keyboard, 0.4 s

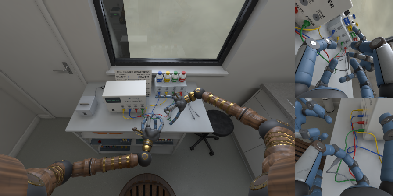R 130 769 515, -83 54 -14, 31 66 68, 0, tips 0 -8 163, 116 0 177, 0 8 163, -116 0 177. L 45 753 435, 22 9 97, -29 -94 15, 56, tips 0 38 179, 37 0 179, 0 -38 178, -38 0 179. Base. Head 0 50. Camera 1746, 0 77 64, 100 0 0

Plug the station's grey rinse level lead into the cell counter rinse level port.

R> a15 f1 w21 k14 e7 j5 L> d22 f15 w7 i3 e1 l13
